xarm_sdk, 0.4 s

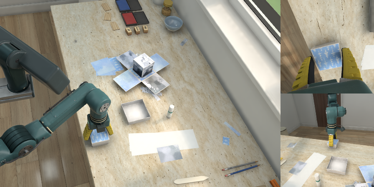R 424 129 32, -1 0 -100, 100 1 -1, 79. Camera 272 -518 1168, 27 56 -78, 95 -30 11
arm.set_servo_cartesian([424.3, 129.2, 32.5, -179.6, 0.1, 90.7])
arm.set_gripper_position(732)

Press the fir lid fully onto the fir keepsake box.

arm.set_servo_cartesian([424.4, 129.3, 72.8, -179.7, 0.0, 90.7])
arm.set_gripper_position(812)
